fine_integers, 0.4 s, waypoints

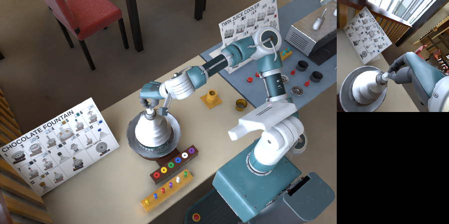R 486 119 344, 12 7 -99, 86 50 14, 0, tips 16 40 124, 23 51 124, 7 57 126, -10 43 56, -22 41 51. Base. Camera -21 362 1222, 43 -28 -86, -59 -81 -3
48634,11911,34433,15325,26579,1826,0,1580,4046,12450,2287,5085,12410,670,5666,12574,-1037,4314,5616,-2187,4144,5106,0,0,0

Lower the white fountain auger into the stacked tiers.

48500,11836,30893,15303,26548,1917,87,1261,5333,11951,2275,4894,12331,575,4611,12026,-1074,4271,5561,-2108,4045,5202,72,41,3
